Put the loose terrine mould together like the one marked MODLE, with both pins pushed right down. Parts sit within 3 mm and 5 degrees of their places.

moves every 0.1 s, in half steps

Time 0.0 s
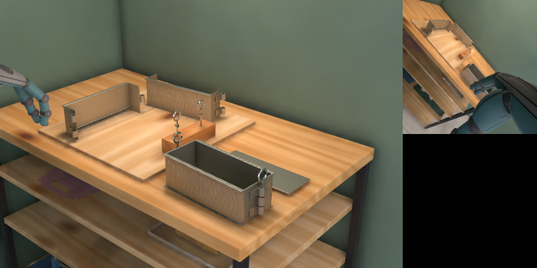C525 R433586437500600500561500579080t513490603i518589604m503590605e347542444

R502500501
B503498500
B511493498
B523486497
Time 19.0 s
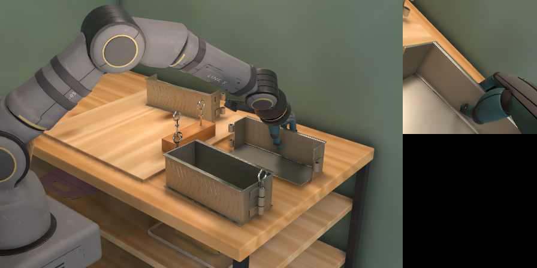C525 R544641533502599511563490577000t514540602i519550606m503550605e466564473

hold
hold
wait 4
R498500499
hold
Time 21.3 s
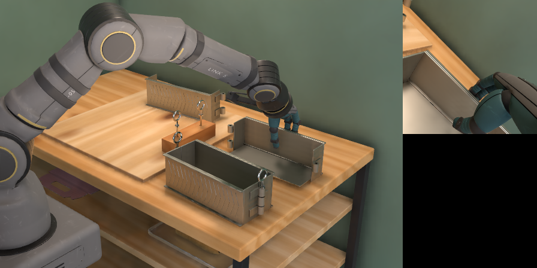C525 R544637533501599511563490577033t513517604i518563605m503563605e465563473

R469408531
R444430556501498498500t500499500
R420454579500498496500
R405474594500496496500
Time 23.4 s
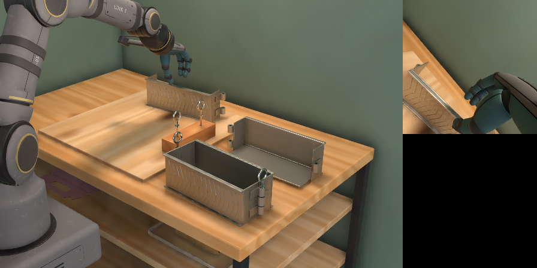C525 R485622591509599513557485581034t512516604i518563605m503563605e431554498

R504514497500498500500t500505500i500495500m500495500
R505530498499498502500t500511500i500489500m500489500
R507554499t500511500i500488500m500489500
R505568503t501506499i500496499m500498499
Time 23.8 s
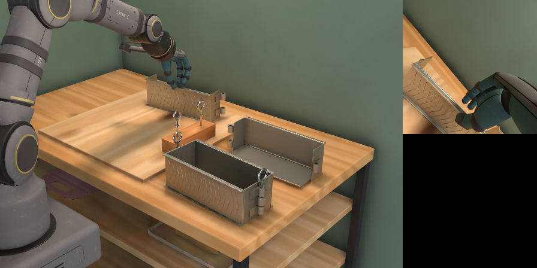C525 R485626591508599512556485582016t513525604i518554606m503554605e432555499

R504564502t500499500i500498500m500498500
R504550502t500501500
R502528501t501507498i500494498m500496499
Rt500501500i500498500m500498500
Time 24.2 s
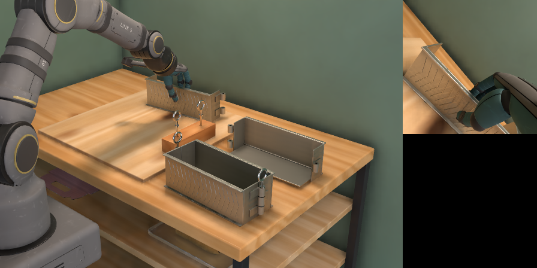C525 R486635592508599512556486582008t513529603i518549604m503551605e433558503

Rt500501500i500499500
Rt500508498i499495499m501497499
Rt500499500i499500500m500499500
Rt500506498i500495498m500497499
Rt499496502i501503501m500501501
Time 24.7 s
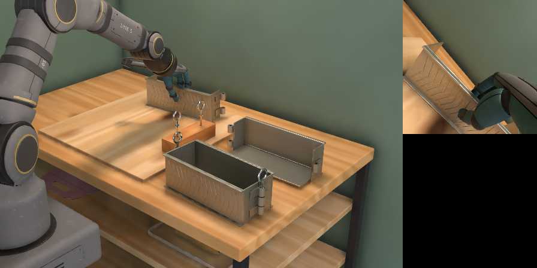C525 R486636592508599512556486582002t513533603i517547604m503548604e434558503

hold
R503498499
hold
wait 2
Rt502509498i499492498m500497500
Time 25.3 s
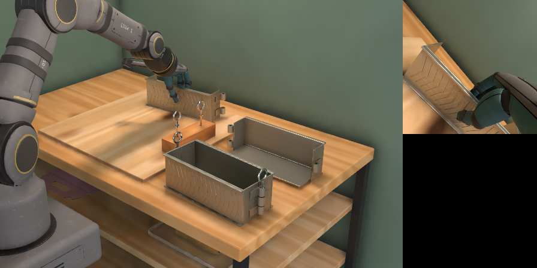C525 R486636592508599512556486582009t512528605i518550605m504550605e434558503

Rt502511498
hold
Rt502510497i500494498
Rt502512496i500490497
Ri500490496
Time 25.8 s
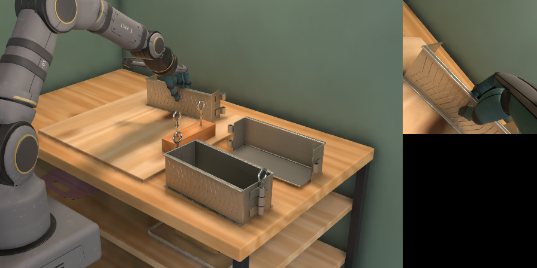C525 R486635592508599512556486582000t514535604i518545605m504547605e434558503

Ri499488495
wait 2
R501492498
R501480498
R501460498
R503440499
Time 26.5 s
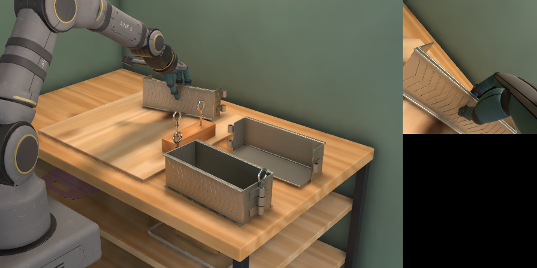C525 R486634592508599512556486582000t514535604i519544605m504548606e433557502

R503420499i498497498m500498499
R503408499m500495498
R501406498i498496498m500493497
R501418498i499492496m500491495
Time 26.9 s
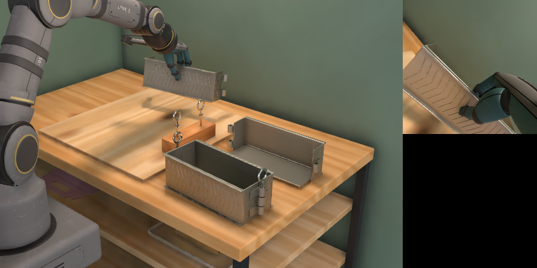C525 R486620592508599512556485582000t513536604i517547605m503548606e432554498

R501446498i500488495m500491495
hold
R501490498
hold
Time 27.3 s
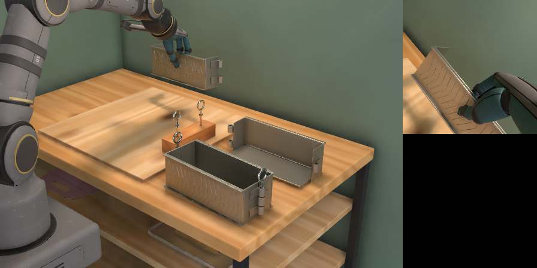C525 R486613592508599512556486582000t515535604i518546605m503543604e432553497

R500496500
hold
R506488489
R514472467
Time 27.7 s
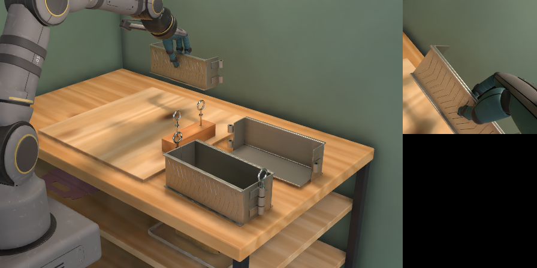C525 R486613592508599512556486582000t515535604i518545605m503543603e432553497

R524458436
R534456405
R542464384500498500500
R547474373
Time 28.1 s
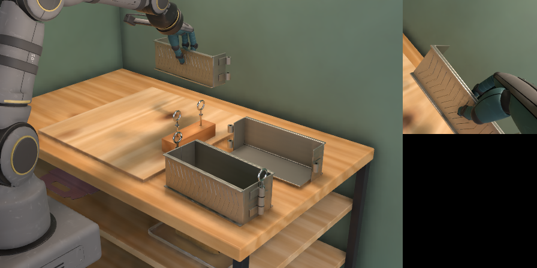C525 R490607581508599512556485582000t515535604i518545605m503543603e431548487

R549480370500496500500
R549484370
R549486370502496501500
R549490370
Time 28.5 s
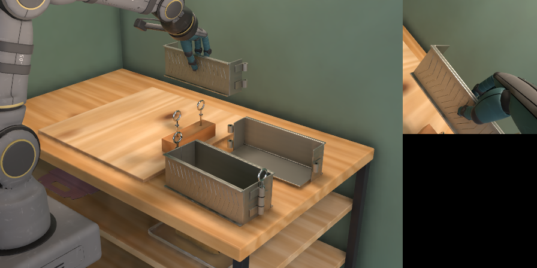C525 R499604557508599513554485583000t515535604i518545605m503543603e430544474

R549494370502496501500
R551498371
R553506371502496501500
R555514372
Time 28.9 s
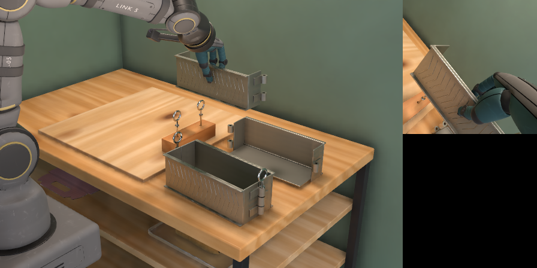C525 R507603536507599515553484583000t515534604i518545605m503543603e427542467

R558528379502496501500
R560544387
R561566401502496501500
R560586421499496502500
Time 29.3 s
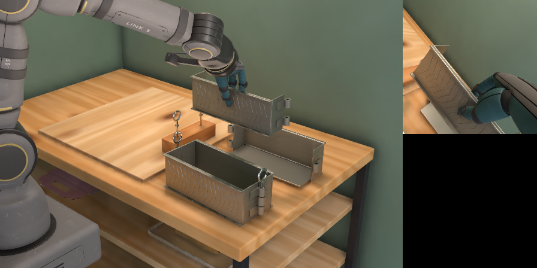C525 R516608519506598516551483584000t515534604i518545605m503543603e432543467

R555600446499496502500
R547606473500496500500
R536596493
R525580505
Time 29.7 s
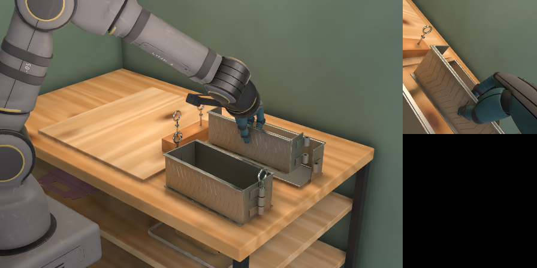C525 R525627510505598517549483585000t515534604i518545605m503543603e444548471

R515554506500500500500
R509528505
hold
hold
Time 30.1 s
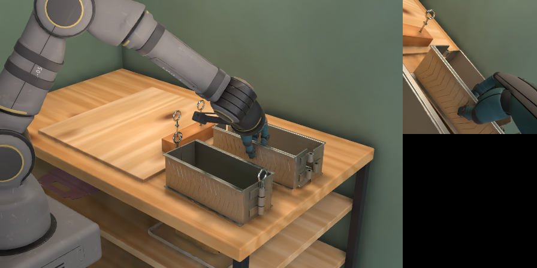C525 R527634511505598517549483585000t515534604i518545605m503543603e449550472

hold
hold
hold
R499498502
hold
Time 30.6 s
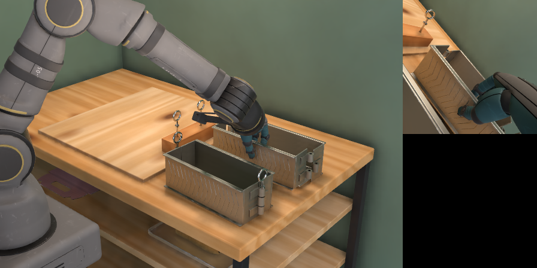C525 R527634511505598517549483585000t515534604i518545605m503543603e449550472

hold
R501502503
R502506505497500501500
R502512505
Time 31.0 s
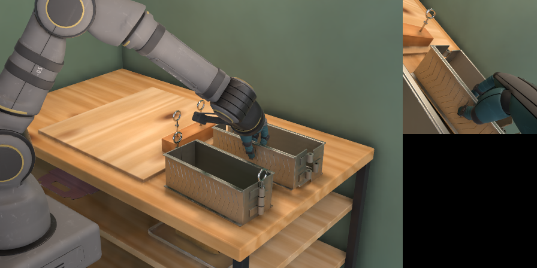C525 R527634512505599516549484586000t515534604i518545605m503543603e449550473

R502516505
R503518504498500499500
R504516505
R505510507
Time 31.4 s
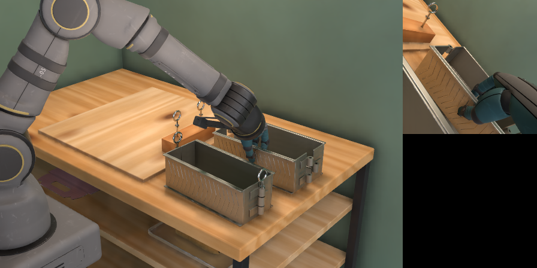C525 R528637512505599515549484586000t515534604i518545605m503543603e451551473

R508504511
R511500513
R515500518
R517498519
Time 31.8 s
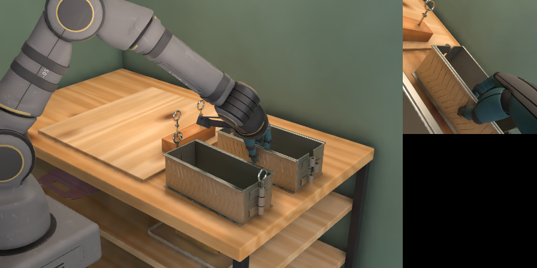C525 R530638515505599515549484586000t515534604i518545604m503543603e452552474

R517500519
R514498517
R511498513
hold
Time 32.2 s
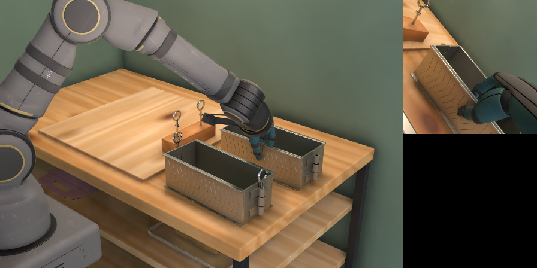C525 R532638517505599515549485586000t515534605i518545604m503543603e454554476

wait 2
R502502501t500509497i500497499m501503502
Rt500503499i500499500m500501501
Rt500499500i500501500m500500499
Rt500498500m499500499
Rt500498500i500501499m500501499
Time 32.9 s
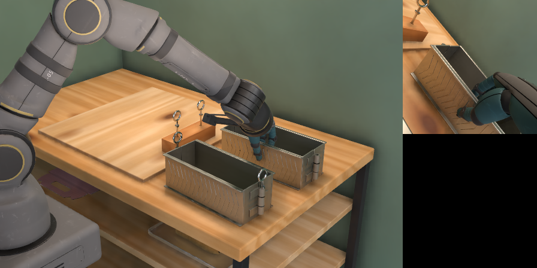C525 R532638517505599515549484586001t515532605i518547605m503544603e454554476

R500502500t500498500i500502500m500503500
R498500499t500494499i500506500m500506500
R497500496t499488500i500512501m500512502
R497498496t498485500i500515501m500515502
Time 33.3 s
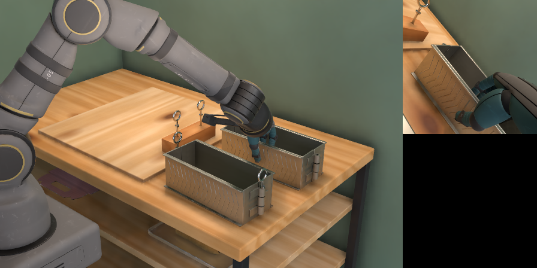C525 R532638517505599515549484586018t514524605i518555605m503554604e454554476

R497492496i500510500m501512501
R498464499t499494500i500505500
R500436500500502500500
R508420507500512500500
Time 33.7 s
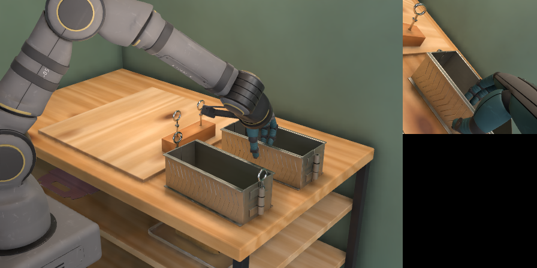C525 R531634517505599515549484586034t513515605i518563605m503563605e452552475

R516422516501524503500
R518436530503536504500
R514450540503544504500
R503462548504548502500
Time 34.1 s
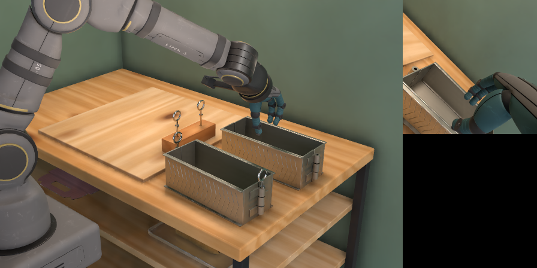C525 R534622522506599515566485574035t513515605i518563605m503563605e446550476

R493468551504550502500
R483472552504550502500
R475476553504552502500
R471478553504550502500
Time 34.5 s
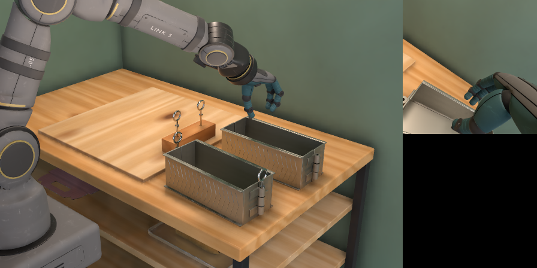C525 R532618529509599514583485554035t513515605i518563605m503563605e439548480

R467482551504550502500
R466482550504550500500
R464484549504552500500e427522583
R463484550504552500500e422534592
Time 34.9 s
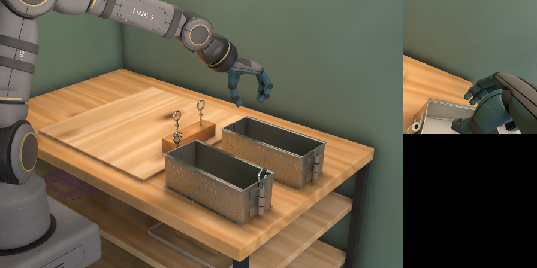C525 R526615538512598513596485525035t513515605i518563605m503563605e429549489

R461484549504552500500e421546593
R459486548504550500500e425556586
R458488547504550500500e430562580
R454490546504550500500e440566572
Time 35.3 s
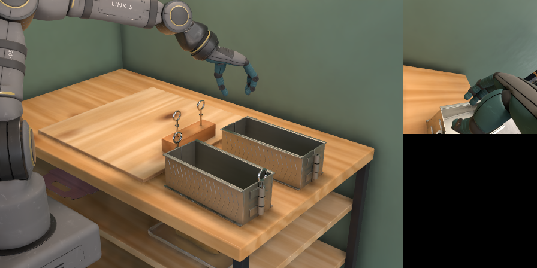C525 R519612545515598512599485496035t513515605i518563605m503563605e417557504

R454492546503552499500e451566564
R452496542503552499500e460566556
R452502537503550499500
R450508532504550497500
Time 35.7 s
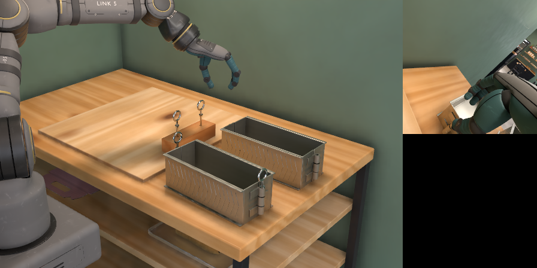C525 R512612552518598509594485471035t513515605i518563605m503563605e410567513

R450512525504550497500
R448520515504550497500
R452526503503550499500
R460530494503544499500
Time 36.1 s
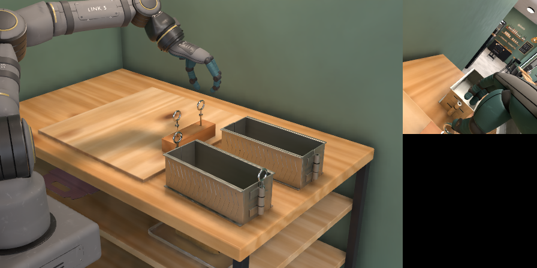C525 R503614555522597505582484445035t513515605i518563605m503563605e406576518

R472528489503536499500
R483520489502522501500
hold
R499502497499504502500
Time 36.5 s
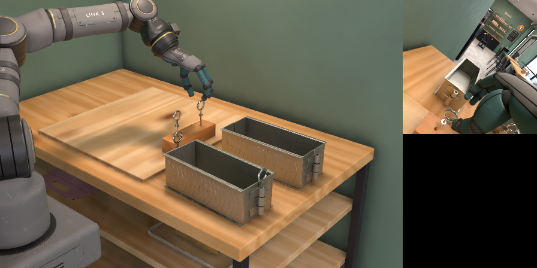C525 R499618553523597503572485432035t513515605i518563605m503563605e405580520

hold
hold
R501500498
R503510499t500506500i500495500m500496500
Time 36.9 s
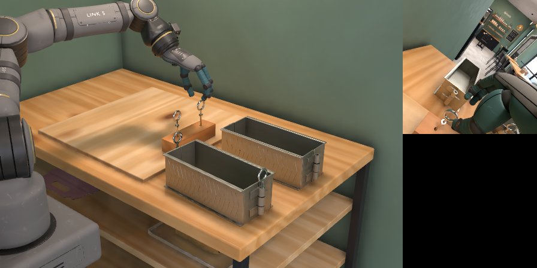C525 R499618553523597502571485432035t513515605i518563605m503563605e406580520

R507526504
R510538508t500506500i500495500m500496500
R511540509t500505500i500495500m500496500
R511530506t500505500i500495500m500496500
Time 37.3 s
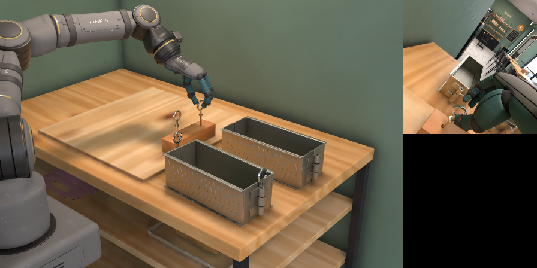C525 R500624554523597502571485432021t513523605i518556605m504557605e407582521

R508518502t500504500i500495500m500496500
Rt500504500i500495500m500496500
Rt500505500i500495500m500496500
R500500500t500505500i500494500m500496500
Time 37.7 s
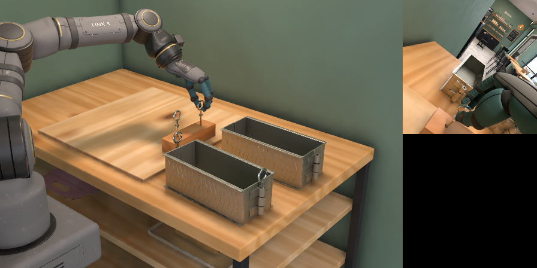C525 R501625555523597502571485432010t513528605i518550606m504552605e407583522

Rt500505500i500494500m500496501
Rt500505500i500494500m500496501
Rt500505500i500494500m500495500
Rt500505499m500494499
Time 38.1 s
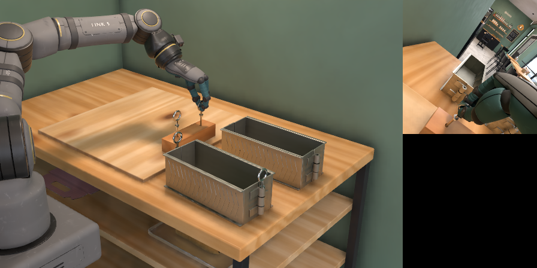C525 R501626555523597502571485432001t513533605i518544606m504548606e407583522

Rm500494499
Rt500504498i499496498m500499499
Rt500505498
Rt501506499i500497499
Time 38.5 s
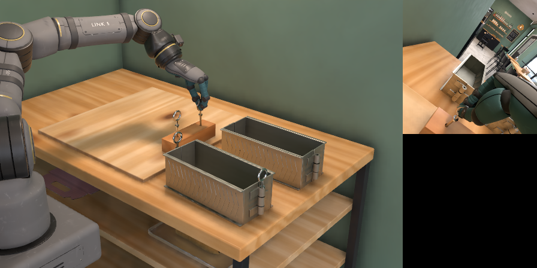C525 R501625555523597502571485432000t512533604i517541605m504545605e407583522

Ri500497499m500499500
R504500497t501507498
hold
hold
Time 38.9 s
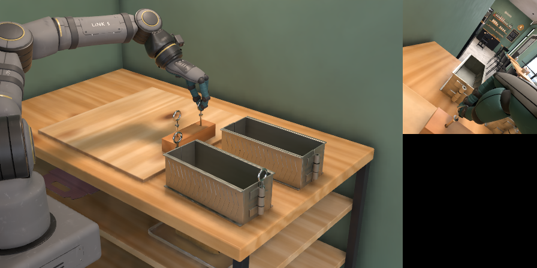C525 R501625555523597502571485432000t512534605i518541605m503544605e407583522

R503492499
R501480498
R501458498
R501440498
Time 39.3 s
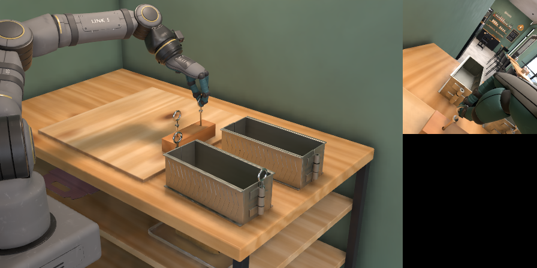C525 R501623555523597502571485432000t512534604i518541605m503544605e408582521

R503428499
R504428497
R503446499
hold
